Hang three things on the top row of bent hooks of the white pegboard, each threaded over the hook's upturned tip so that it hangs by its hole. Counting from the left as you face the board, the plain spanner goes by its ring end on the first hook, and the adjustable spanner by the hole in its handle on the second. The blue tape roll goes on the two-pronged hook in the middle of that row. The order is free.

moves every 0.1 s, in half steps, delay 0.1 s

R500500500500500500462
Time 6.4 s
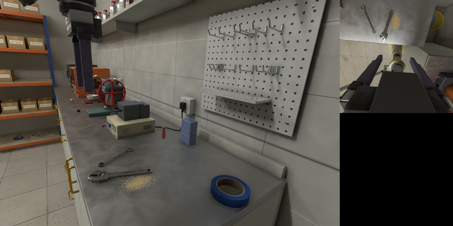C516 R454516349500600500556500417080e400471303

R508506501500504500500
R522516500500510500500
R546534501500522500500
R573554502500532500500
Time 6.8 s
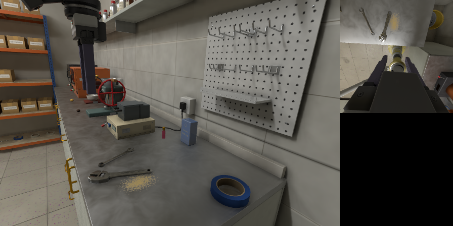C516 R457519349500600500551500414044e401471304

R591566502500538500500
R597570504500540500500
R599572504500538498500
R599572502500536498500
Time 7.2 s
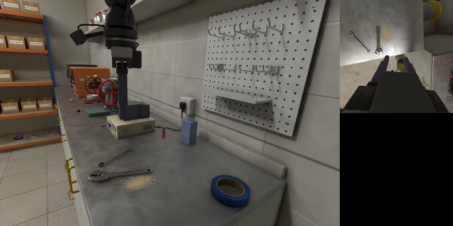C516 R477534349499600500524500403042e413472311

R601572503500534498500
R601574503500534500500
R599572502500532500500
R599572504500530498500
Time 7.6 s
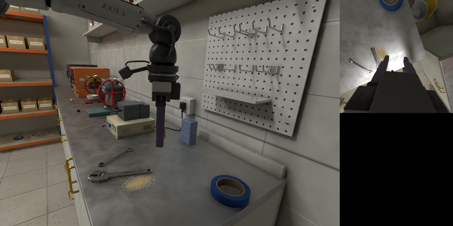C516 R499550350499600500498500400042e431477319

R599572504500530498500
R599572502500530498500
R599572504500528498500
R599572504500528498500
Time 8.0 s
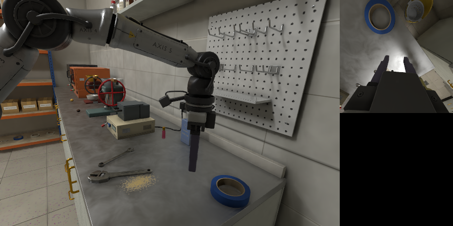C516 R521566350499600500475500403042e452488324

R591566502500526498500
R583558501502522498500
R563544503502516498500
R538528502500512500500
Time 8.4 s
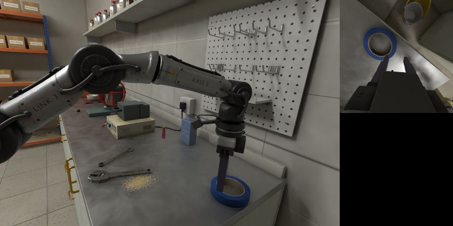C516 R540580351500600500458500409042e470504328

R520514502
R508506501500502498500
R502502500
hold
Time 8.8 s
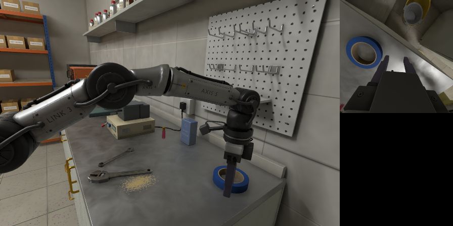C516 R544583351500600500454500411042e475511329

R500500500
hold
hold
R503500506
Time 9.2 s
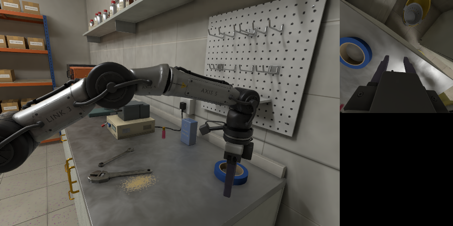C516 R544582351500600500454500411042e475510329

R506498517500498500500
R514498535500494500500
R524498554500490500500
R524504556500492500500
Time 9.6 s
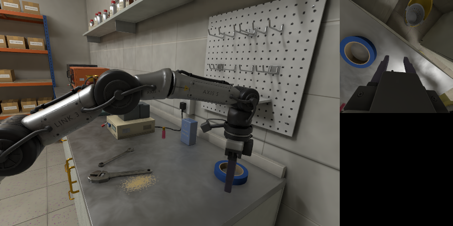C516 R546582357500600500457500410042e477514331

R521514546500494500500
R513526531
R505538513500498500500
R502536502
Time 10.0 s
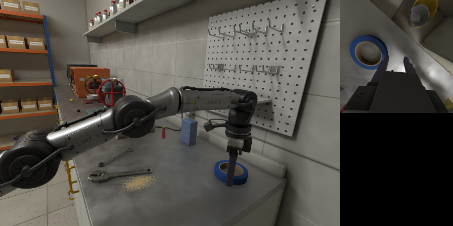C516 R550586365500600500461500408042e483527338

R500532500
R498532498
R498538498498500502460
R496538496496500504460
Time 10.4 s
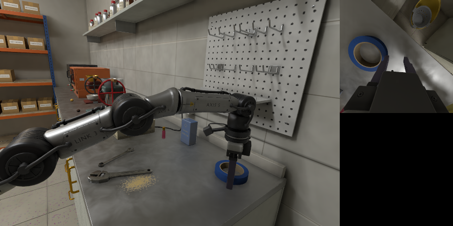C516 R551588366502600502461503408042e482526338

R493538491495500507465
hold
hold
hold
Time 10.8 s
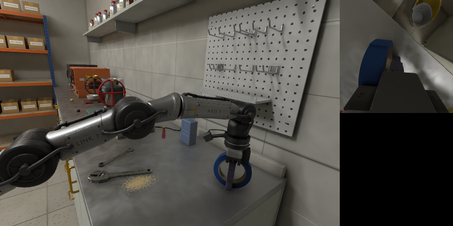C516 R550593365500600501461501408000e483528338

hold
hold
hold
hold
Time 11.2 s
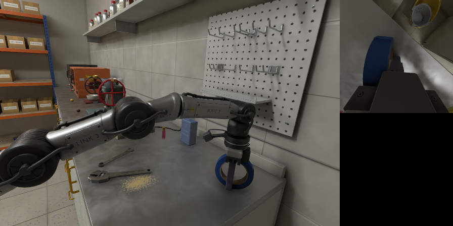C516 R550593365500600500461500408000e483528338

hold
hold
R500500498
R498500496
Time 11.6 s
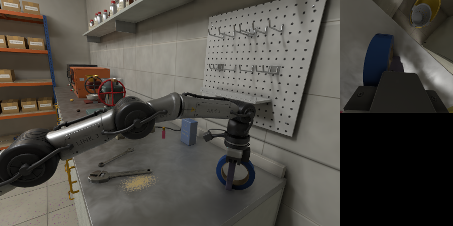C516 R550593365500600500461500408000e483528338

R495500490
R495498487504500498500
R494494485513500495500
R494490483523500491500
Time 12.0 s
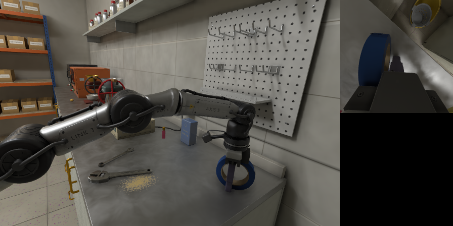C516 R549592363502600505461505408000e480521334

R494484485537500486500
R497478488546500481500
R499472492554500476500
R502470496558500476540
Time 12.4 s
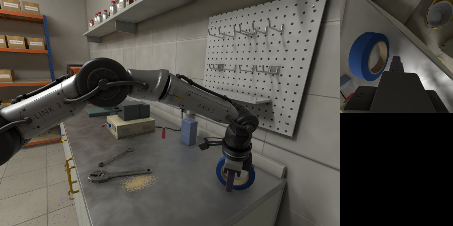C516 R548589360513594532464534413000e474509325

R504464500562502473540
R507462505564502473537e479504450
R509460509564500473500
R509458511563500471500
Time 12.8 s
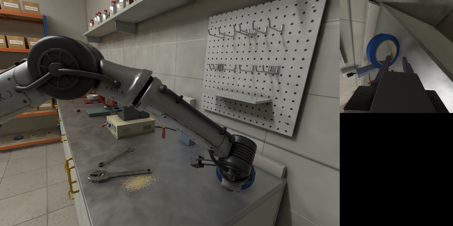C516 R549581360529566569474575440041e467504312

R509458509563500471500
R507458505562500473500
R506462501552500476500
R504468500542502481500
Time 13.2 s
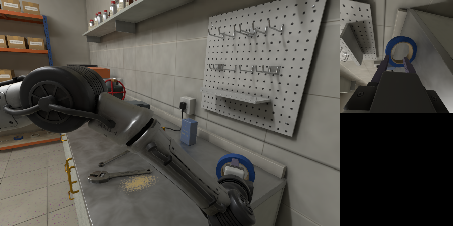C516 R550573362538522590491598480042e469512306

R502480500531500487500
R502488500517500492500
R502494500508500497500
hold
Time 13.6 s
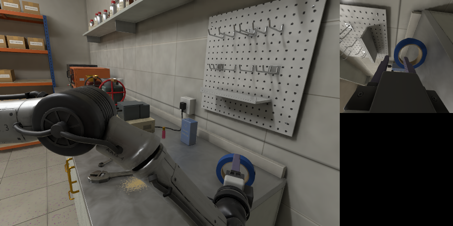C516 R551569361540501592500600499042e472519305

hold
hold
R503500508
R506500517
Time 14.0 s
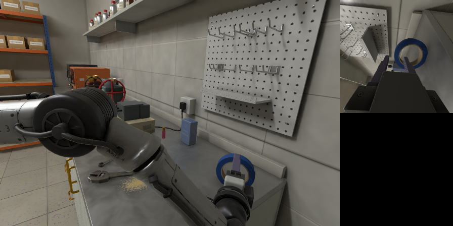C516 R551569362540500592500600500042e472519305

R513500531
R518502538
R518502536
R515500531
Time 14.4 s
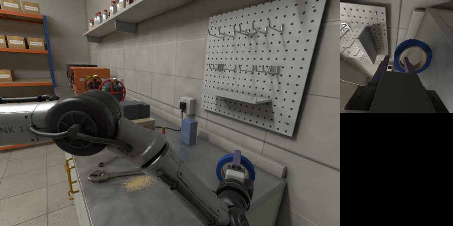C516 R554569369540500592500600500042e474521308

R510502521
R505500513
hold
hold
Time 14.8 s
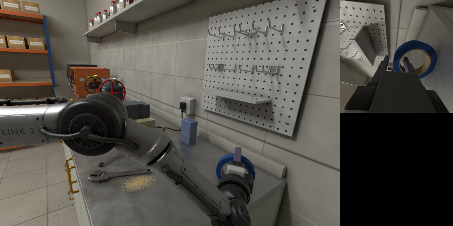C516 R556569373540500592500600500042e475522311

R500500500500502500460
R500500500500502500460
R500500500500500500460
R500500500500500500472
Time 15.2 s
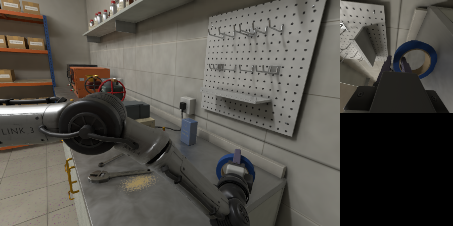C516 R556569373540500591500600500021e475522311

hold
hold
hold
hold
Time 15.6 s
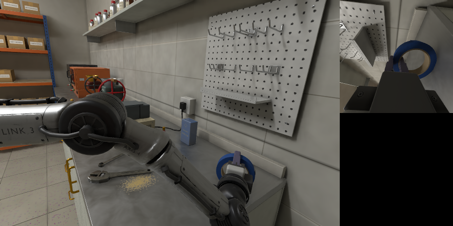C516 R556569373541500591500600500015e475522311

R500488500500500502500
R500476500498500504500
R500460500495500507500
R496446502491500507500
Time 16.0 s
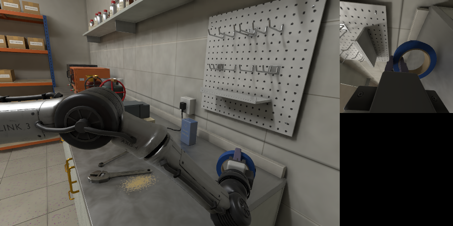C516 R556566373540502591497600499015e474520311

R487436507482504498500
R475434515472506483500
R464436522460506468500
R456438525449504459500
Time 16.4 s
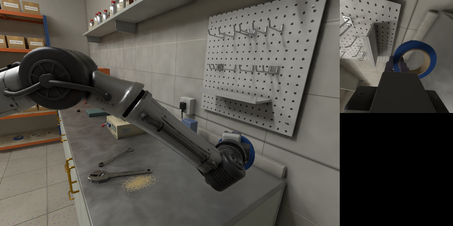C516 R552552375544515589504598482015e465507312

R453436527443500456500
R453436527441496456500
R457434527441490456500
R461428528441486454500
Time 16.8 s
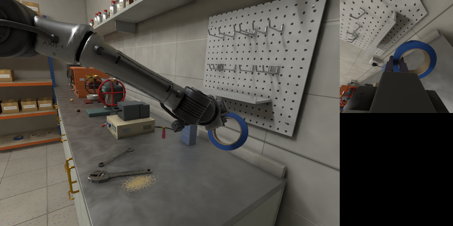C516 R542538381552535578535575444015e445491315

R469422533443484452500
R476414537444482450500
R484406540448478447500
R491400543452478447500
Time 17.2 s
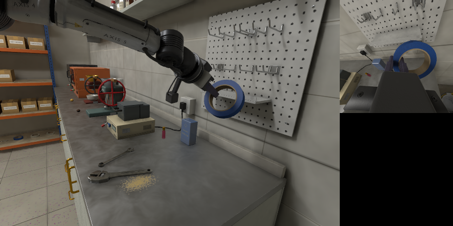C516 R536519388558546568563527427015e433482318

R493400547454478447500
R495398547452478447500
R497400545452480449500
R496404541455482453500
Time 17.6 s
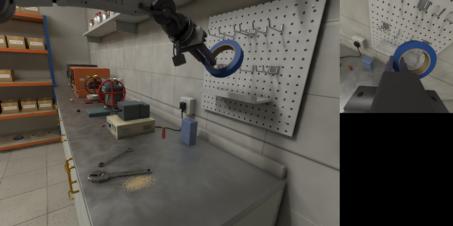C516 R534497399565544562575474439015e431479322

R496418535462486460500
R497436526468490467500
R500458518480492478500
R499474510489494487500
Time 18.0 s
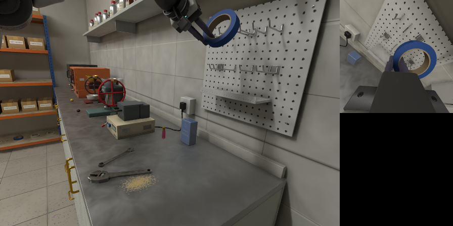C516 R533481406571541556568440458015e434480328

R499488506
R500496502498500498500
hold
hold
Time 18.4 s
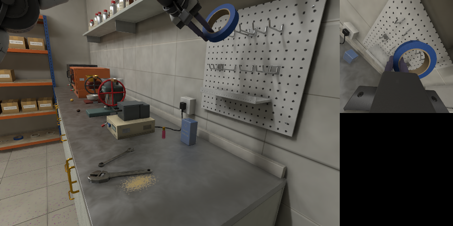C516 R533478407572541556566436462015e435481330

R509498505
R517498512502500498500
R531498523504500496500
R542496532503500494500
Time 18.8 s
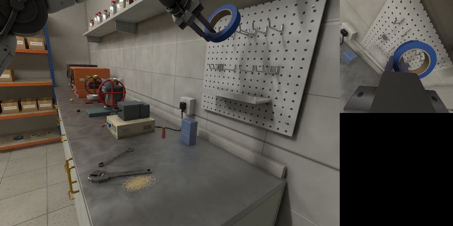C516 R536478409572540556566435461015e437482332

R546504533503500494500
R542510532505500493500
R539518528507500493500
R537524526507500491500
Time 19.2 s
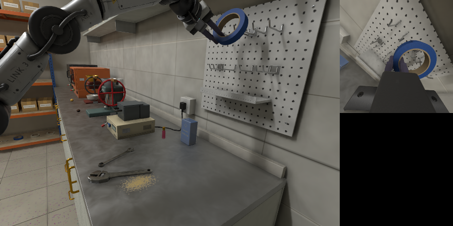C516 R545480416574535558563434459015e447489339

R533524523507502491500
R528522519507502491500
R524516516509500489500
R523516510509500487500
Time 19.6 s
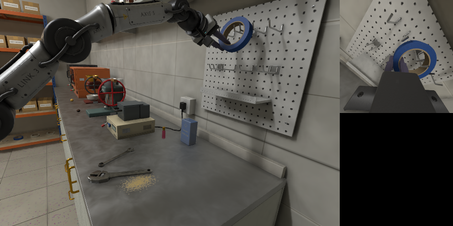C516 R552485421576527559558432455015e450493342

R519512504510502485500
R516512502510502485500
R516512500510500485500
R514510499510500485500
